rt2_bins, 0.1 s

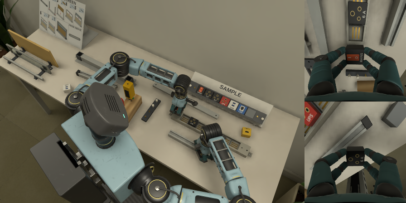R 396 -206 810, -1 0 -100, -40 -92 1, 37, tips 19 -26 130, 19 27 131, -19 27 131, -19 -26 130. L 486 43 810, -1 1 -100, -95 -31 1, 37, tips 19 25 130, 19 -28 131, -19 -27 131, -19 25 131. Base. Camera -32 -372 1902, 34 42 -84, 74 -67 -3

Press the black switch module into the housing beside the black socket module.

0 128 128 128 128 128 128 206 128 128 128 128 128 128 128 128 128 128 128 128 130 123 127 128 128 127 206 128 128 128 128 128 128 128 128 128 128 128 128 128 128 128
